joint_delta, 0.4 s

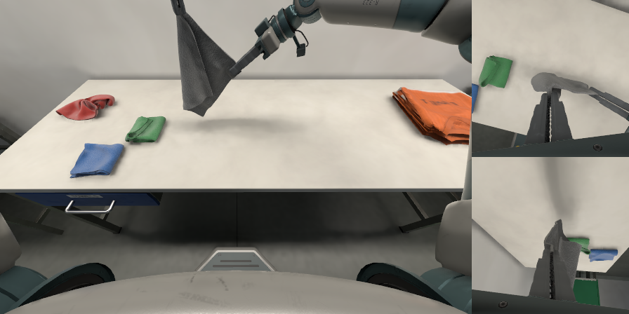R joints 114 31 -106 89 -48 44 -31, 699 3 1043, 19 71 -68, -97 25 0, 3. L joints 137 18 -116 66 127 -94 66, 672 143 1205, 16 -1 -99, 42 -90 8, 4. Torso joints 569. Base. Head 0 52. Camera 131 0 1287, 61 0 -79, 0 -100 0

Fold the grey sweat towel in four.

R527490496473506587484497 L480512530512474485356496 B500500500
